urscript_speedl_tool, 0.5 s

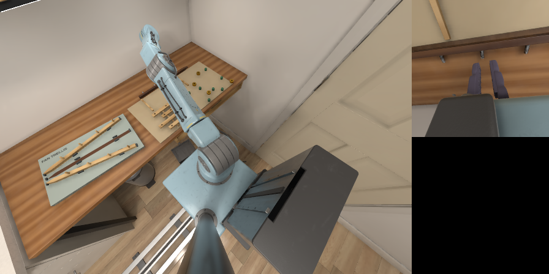R -272 609 768, 13 98 -13, -64 -2 -77, 16. Base. Camera 1546, 0 90 44, 100 0 0

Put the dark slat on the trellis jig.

speedl(in_tool([-0.004, -0.003, 0.013, -0.01, 0.01, 0.14]), a=5)
rq_move(198)
set_base([0.000, 0.000, 0.000])
